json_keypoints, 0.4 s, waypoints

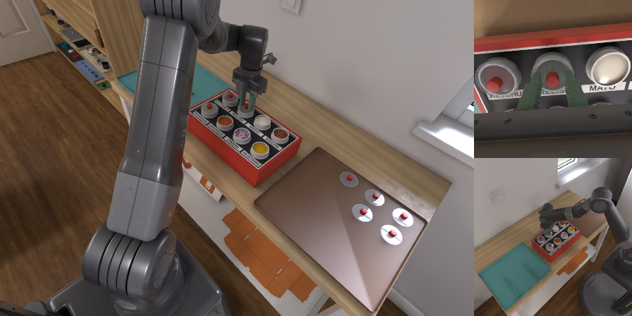R 607 247 114, 0 0 -100, 0 -100 0, 30. Base. Camera 58 -218 689, 48 42 -77, 72 -69 7
{"arm": {"points": [607.2, 247.8, 234.4, 607.0, 272.5, 114.3, 607.1, 222.1, 114.5]}, "base": [0.0, 0.0, 0.000]}

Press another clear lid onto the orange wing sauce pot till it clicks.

{"arm": {"points": [612.5, 226.1, 273.4, 612.3, 250.7, 153.3, 612.5, 200.4, 153.6]}, "base": [0.0, -0.1, 0.000]}
